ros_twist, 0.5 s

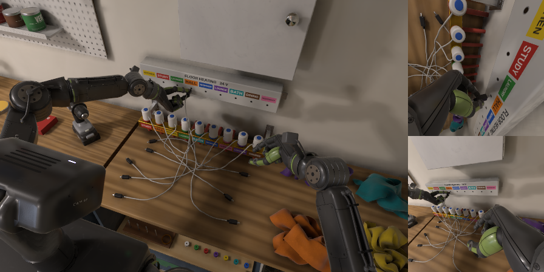R 438 -280 310, 1 72 -69, 100 0 1, 15, tips 15 26 124, 15 68 126, 6 43 75, -10 40 66, -22 39 60. L 707 34 245, 72 -69 -6, 0 -10 100, 1, tips 18 -36 124, 16 -57 125, 6 -45 62, -10 -43 56, -22 -42 51. Base. Camera -60 -299 875, 66 22 -72, 33 -94 1

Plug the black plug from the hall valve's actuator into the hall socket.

right_twist: {linear: {x: -0.001, y: 0.000, z: 0.000}, angular: {x: 0.00, y: 0.00, z: 0.00}}
right_gripper: {position: 0.015}
right_thumb: {thumb_x: 0.000, thumb_y: 0.000, thumb_z: 0.000}
right_index: {index_x: 0.000, index_y: 0.000, index_z: 0.000}
right_middle: {middle_x: 0.000, middle_y: 0.000, middle_z: 0.000}
right_ring: {ring_x: 0.000, ring_y: 0.000, ring_z: 0.000}
right_little: {little_x: 0.000, little_y: 0.000, little_z: 0.000}
left_twist: {linear: {x: -0.006, y: 0.001, z: 0.000}, angular: {x: 0.00, y: 0.00, z: 0.00}}
left_gripper: {position: 0.000}
left_thumb: {thumb_x: -0.002, thumb_y: 0.014, thumb_z: 0.008}
left_index: {index_x: -0.003, index_y: -0.016, index_z: 0.009}
left_middle: {middle_x: 0.000, middle_y: 0.000, middle_z: 0.000}
left_ring: {ring_x: 0.000, ring_y: 0.000, ring_z: 0.000}
left_little: {little_x: 0.000, little_y: 0.000, little_z: 0.000}
cmd_vel: {linear: {x: 0.000, y: 0.000}, angular: {z: 0.000}}
